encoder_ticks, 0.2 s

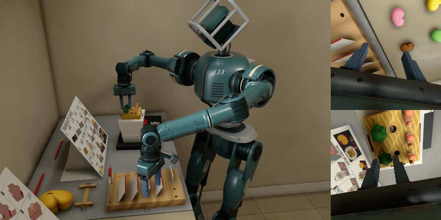R joints 109 94 -106 126 -89 94 -18, 312 -399 219, 0 0 -100, -76 65 0, 28. L joints 94 20 -111 57 -76 76 143, 600 166 151, 0 -1 -100, 95 32 0, 68. Torso joints 438. Base. Camera 1169 904 836, -61 -70 -38, -75 66 -2
3292,3122,846,3480,1036,3117,1843,28,3117,2274,788,2693,1188,2912,3675,68,438,0,0,2048

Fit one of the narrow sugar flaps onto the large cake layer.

3311,3074,884,3506,1076,3145,1870,18,3117,2274,788,2692,1188,2912,3674,68,438,0,0,2048
